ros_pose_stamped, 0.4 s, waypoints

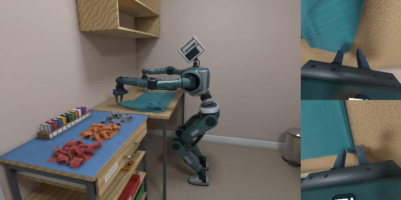R 598 -264 839, -5 0 -100, 100 -1 -5, 32. L 680 269 844, 23 -22 -95, 57 82 -5, 35. Base. Camera -74 1737 1303, 28 -92 -27, -96 -29 -2
right_pose: {position: {x: 0.5982, y: -0.2636, z: 0.8392}, orientation: {x: -0.709, y: -0.705, z: 0.018, w: 0.018}}
right_gripper: {position: 0.0318}
left_pose: {position: {x: 0.6804, y: 0.2695, z: 0.8442}, orientation: {x: 0.290, y: 0.943, z: -0.071, w: 0.146}}
left_gripper: {position: 0.0348}
base: {forward: 0.0000, left: 0.0000, turn_left: 0.000}

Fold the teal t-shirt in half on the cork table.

right_pose: {position: {x: 0.5982, y: -0.2682, z: 0.8148}, orientation: {x: -0.709, y: -0.705, z: 0.018, w: 0.018}}
left_pose: {position: {x: 0.6827, y: 0.2562, z: 0.8221}, orientation: {x: 0.290, y: 0.943, z: -0.071, w: 0.146}}
